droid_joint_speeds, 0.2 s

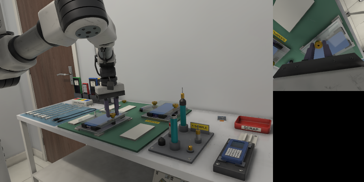R joints 93 109 -99 132 -81 70 164, 558 -167 917, 1 1 -100, -79 61 0, 28. Torso joints 661. Base. Camera -69 -634 1169, 86 47 -21, 46 -88 -8

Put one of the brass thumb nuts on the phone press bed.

[0.01, 0.01, 0.01, 0.01, 0.00, 0.00, 0.01, 0.63, 0.000, 0.000, 0.000, 0.00]
